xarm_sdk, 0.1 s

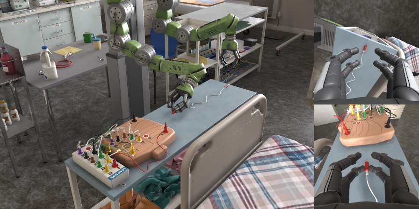R 497 -254 67, 3 -83 -55, -100 0 -6, 23, tips 18 -19 147, 18 19 146, -18 12 145, -18 -11 144. L 490 278 146, 5 0 -100, 94 34 5, 36, tips 18 26 146, 18 -26 147, -18 -25 147, -18 26 147. Base. Camera 1399 -1324 855, -61 64 -48, 74 68 -3
right.set_servo_cartesian([496.7, -254.2, 67.5, -174.1, -56.4, -95.0])
right.set_gripper_position(152)
right.move_thumb(18.4, -19.3, 146.7)
right.move_index(18.4, 19.2, 146.3)
right.move_middle(-18.4, 11.6, 144.6)
right.move_ring(-18.4, -10.7, 144.3)
left.set_servo_cartesian([490.4, 277.5, 146.3, 177.2, 0.8, 110.0])
left.set_gripper_position(244)
left.move_thumb(18.4, 26.3, 146.4)
left.move_index(18.4, -25.9, 146.7)
left.move_middle(-18.4, -25.5, 146.7)
left.move_ring(-18.4, 26.0, 146.6)
base.move(0.0, 0.0, 0.0)

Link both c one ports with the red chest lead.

right.set_servo_cartesian([495.7, -243.9, 89.4, -173.2, -40.9, -99.7])
right.set_gripper_position(150)
right.move_index(18.4, 19.3, 146.2)
right.move_middle(-21.4, -3.3, 137.6)
right.move_ring(-18.4, 3.4, 138.1)
left.set_servo_cartesian([491.8, 269.0, 130.0, 175.7, -14.2, 107.1])
left.set_gripper_position(258)
left.move_thumb(18.4, 27.0, 146.3)
left.move_index(18.4, -27.3, 146.6)
left.move_middle(-18.4, -26.9, 146.7)
left.move_ring(-18.4, 27.5, 146.5)
base.move(-0.1, -0.1, 0.0)
